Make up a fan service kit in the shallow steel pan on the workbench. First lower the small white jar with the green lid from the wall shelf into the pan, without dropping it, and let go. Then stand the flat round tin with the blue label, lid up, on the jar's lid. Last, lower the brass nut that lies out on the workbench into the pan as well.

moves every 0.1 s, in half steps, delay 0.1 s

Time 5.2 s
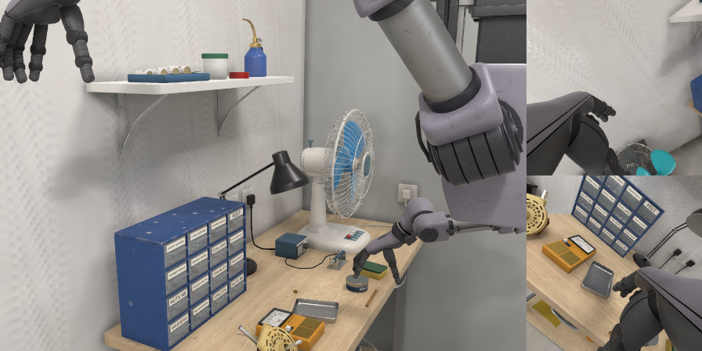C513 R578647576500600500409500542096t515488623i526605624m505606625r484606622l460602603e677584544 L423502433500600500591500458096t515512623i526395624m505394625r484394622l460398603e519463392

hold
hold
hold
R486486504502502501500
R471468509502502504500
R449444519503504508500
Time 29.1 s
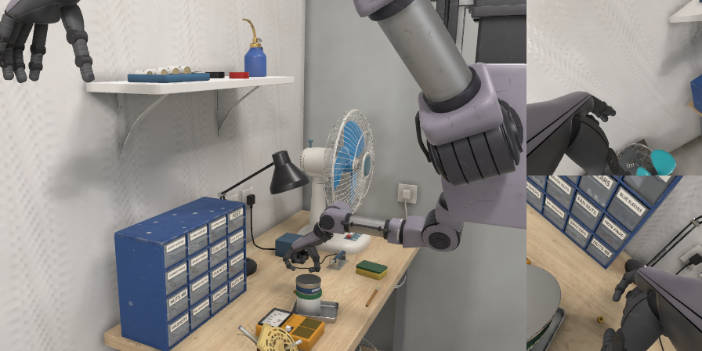C513 R527662615500600499409501540023t515520609i523573610m505544574r489540566l473537560e612605556 L423502433500600500591500458096t515512623i526395624m505394625r484394622l460398603e519462392

R481562518t500501500i500498500m500500501r500501500l500501500
R489556512t500500499i500499500m500500501l500500501
R495542503t500503499i500496499m500500499r500500499l500500499
R497530500t500501500i500499500m500501500r500499500l500499500
R500516500i500498500m500500499
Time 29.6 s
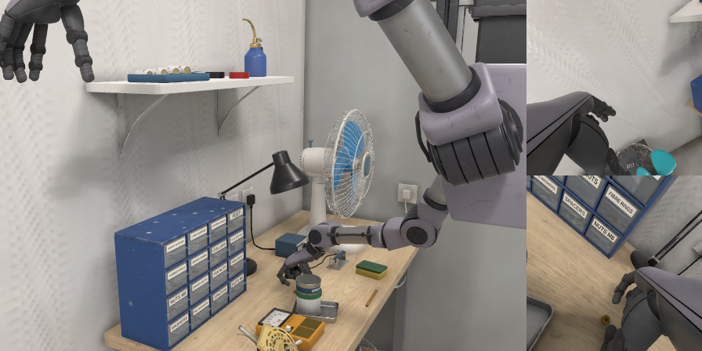C513 R523677620500600499409500541018t516523608i523569609m505544574r489541566l473538559e600603557 L423502433500600500591500458096t515512623i526395624m505394625r484394622l460398603e519462392

Rt500505499i499495499m500500498r500500499l500500499
Rt500500501i500501501m500499501r500500501l500500501
hold
R500502500t500499501i500500501m500500502l500500501
R500508500t500504500i500495500
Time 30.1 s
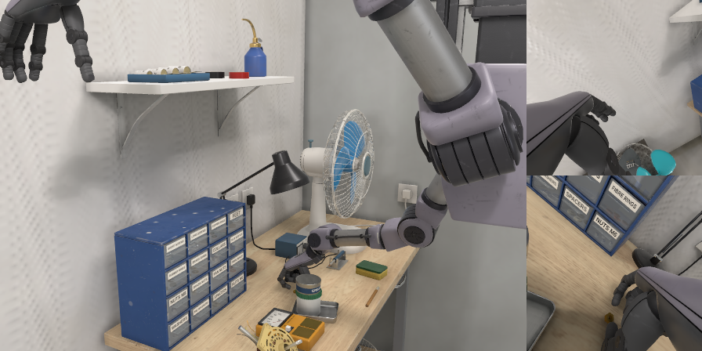C513 R523679620500600500409500541015t516526608i523567609m505543574r489540566l473537559e599603557 L423502433500600500591500458096t515512623i526395624m505394625r484394622l460398603e519463392

R500514500500496500500
R500514500t500505500i500495500
R500510500500496500500i500495500
Ri500495500
Rt500502500i500495500
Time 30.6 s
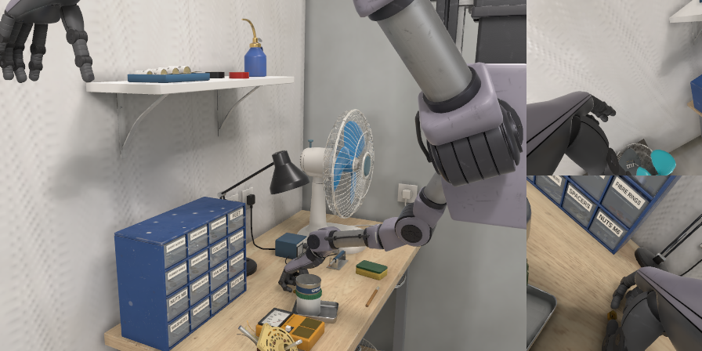C513 R523681620500600500408500539007t516531608i522560609m505544574r489540566l473537559e597602558 L423502433500600500591500458096t515512623i526395624m505394625r484394622l460398603e519463392

Rt500503500i500495500
Rt500503500i500495500
Rt500500499i500499499m500500499r500500499
Rt500503499i500498498m500500497r500500497l500500498
hold
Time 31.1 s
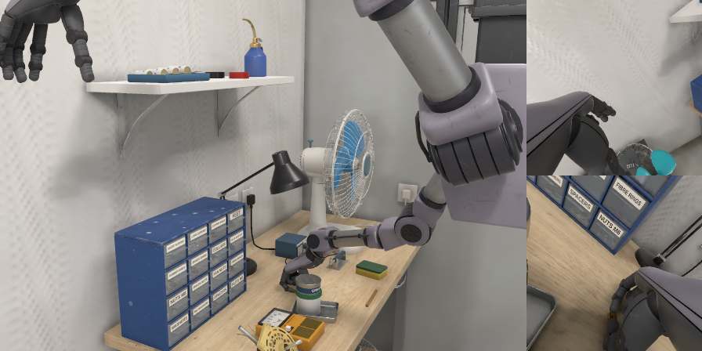C513 R522681620499600500408500539003t516532608i522555610m505544574r489540566l473537559e597602558 L423502433500600500591500458096t515512623i526395624m505394625r484394622l460398603e519463392

R501500498t501505499i500496498m500500497r500500497l500500497
R501486498m500500497r500500497
R501468498
R508454497498506499500m500500497r500500497l500500498
R515452492498514499500
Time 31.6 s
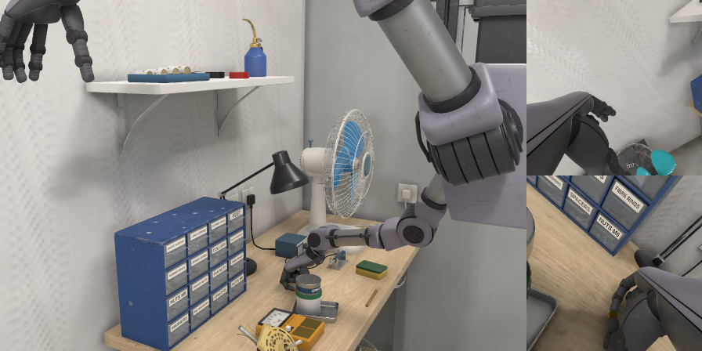C513 R523679620500600500408500539002t516533608i522556609m505544569r489540561l473537556e599603558 L423502433500600500591500458096t515512623i526395624m505394625r484394622l460398603e519463392

R527466481497524500500t500503499m500500497r500501498l500500498
R534484474497532503500
R540496469496538505500
R540498469496540505500t501504499i500496499m500501498r500501499l500501499
R543498469496540502500
